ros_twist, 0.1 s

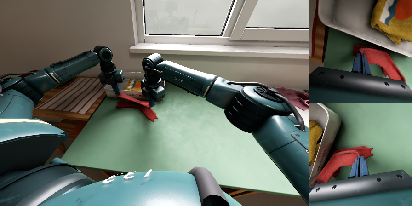R 456 188 86, 8 8 -99, -45 -89 -10, 3. L 471 405 86, 2 -7 -100, 40 -91 8, 3. Base. Head 22 42. Camera 107 32 435, 69 28 -67, 38 -93 0

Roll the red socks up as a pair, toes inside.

right_twist: {linear: {x: 0.051, y: 0.010, z: -0.001}, angular: {x: -0.03, y: -0.27, z: 0.00}}
right_gripper: {position: 0.006}
left_twist: {linear: {x: 0.032, y: 0.009, z: 0.002}, angular: {x: 0.00, y: 0.00, z: 0.00}}
left_gripper: {position: 0.004}
cmd_vel: {linear: {x: 0.000, y: 0.000}, angular: {z: 0.00}}
head: {pan: 0.00, tilt: 0.00}
